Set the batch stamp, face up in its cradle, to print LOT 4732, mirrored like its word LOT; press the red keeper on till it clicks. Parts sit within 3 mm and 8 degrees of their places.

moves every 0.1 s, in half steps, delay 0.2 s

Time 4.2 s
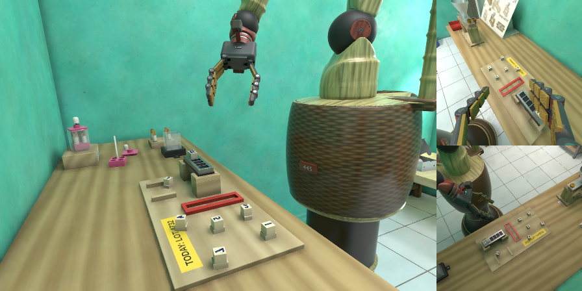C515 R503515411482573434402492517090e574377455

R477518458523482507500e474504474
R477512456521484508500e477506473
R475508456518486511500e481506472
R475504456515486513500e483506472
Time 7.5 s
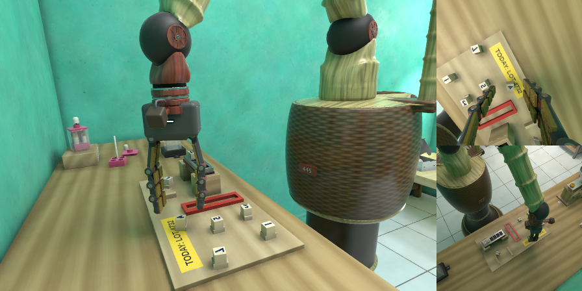C515 R475557360500600500400500506058e529406403

hold
hold
hold
hold
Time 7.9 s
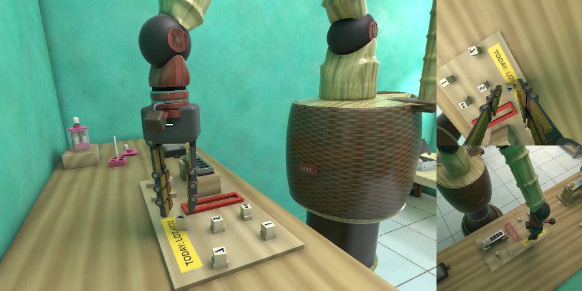C515 R475557360500600500400500507034e529407402

hold
R501502502500498500500
R501510502
R499522502500496500500
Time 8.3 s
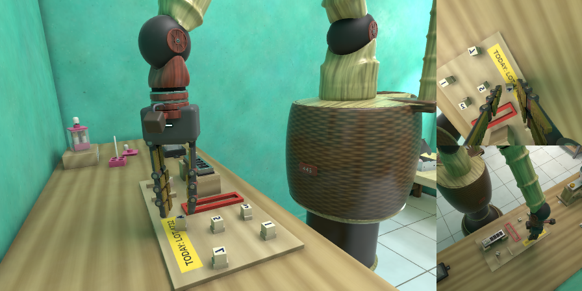C515 R475557359500600500400500507034e529407402

R499530502500494500500
R501528502500494500500
R499514502
R499502502498498499500
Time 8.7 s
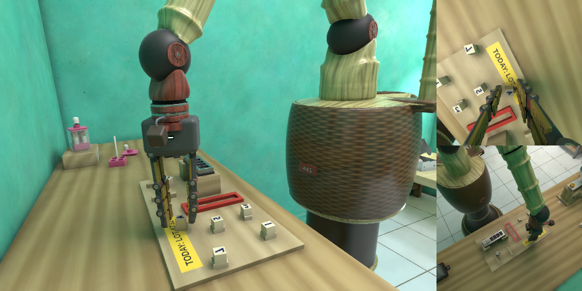C515 R475563359500600501400500503034e527411401

R501498502
hold
R501498502500500500466
hold
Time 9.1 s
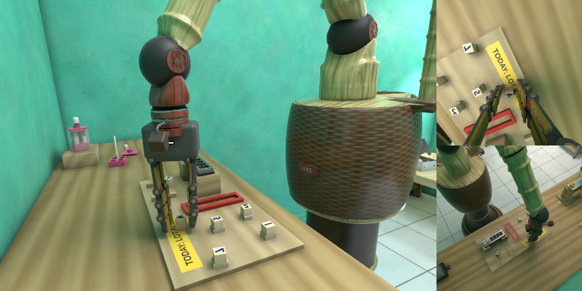C515 R475565359500600500400500502034e526412400

hold
hold
hold
hold
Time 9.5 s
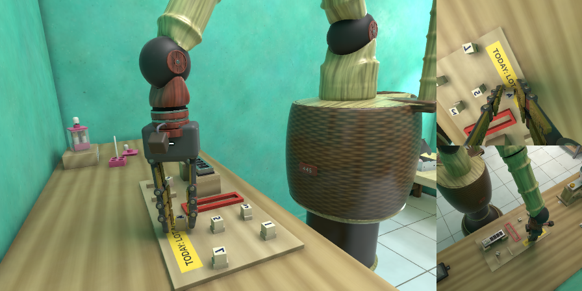C515 R475565359500600500400500502028e526412400

hold
hold
hold
hold
